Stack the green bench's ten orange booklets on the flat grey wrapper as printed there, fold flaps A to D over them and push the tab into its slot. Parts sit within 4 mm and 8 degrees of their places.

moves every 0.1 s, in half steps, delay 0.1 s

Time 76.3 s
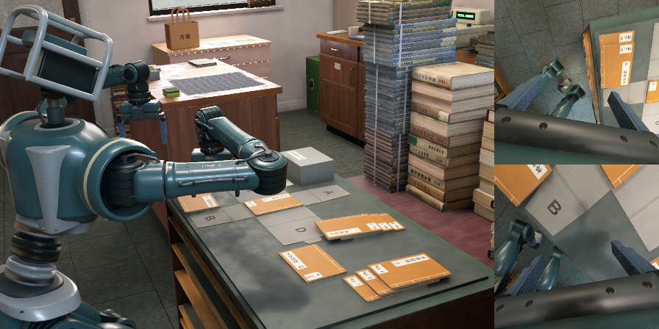C520 R473656614500600500600500494110e511616550 L417631659500600500600500501110e349594686

B515503563
B516503569
B516503570
B515503567
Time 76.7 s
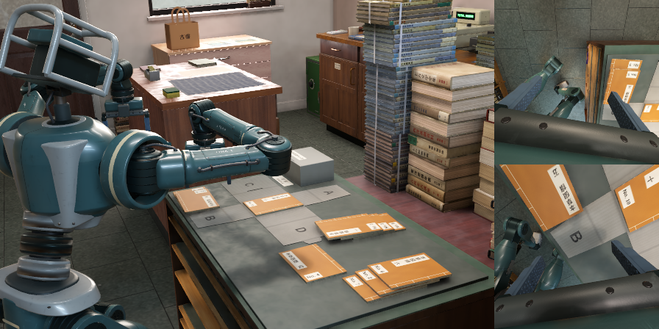C520 R465656636500600500599500514110e514616581 L401631669500600500598500521110e329594683

B514502560
B512502550
B508501536
B504501519
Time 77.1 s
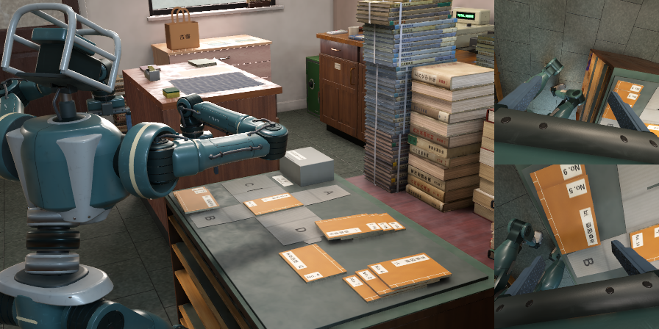C520 R456656652500600500596500529110e513616606 L387631675500600500594500535110e314594678

hold
hold
hold
hold
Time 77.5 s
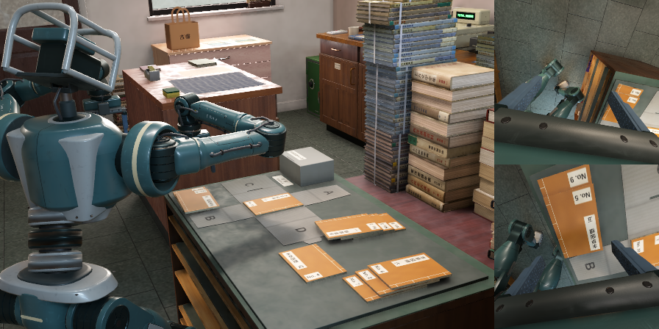C520 R455656653500600500596500530110e512616607 L386631675500600500593500536110e313594677

hold
R502510502
R501522506
R502542510
R505558517
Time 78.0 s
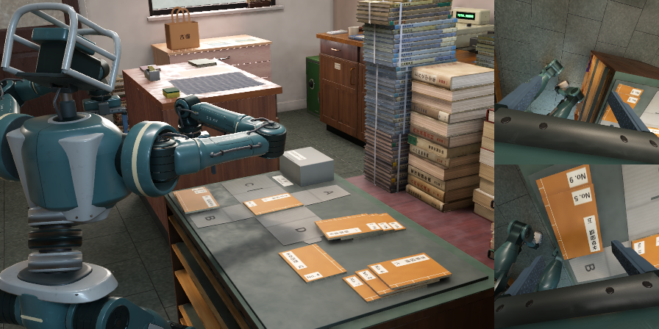C520 R455659654500600500595500530110e512619607 L386631675500600500593500536110e313594677

R505566519
R505564517
R502550510
R501530504
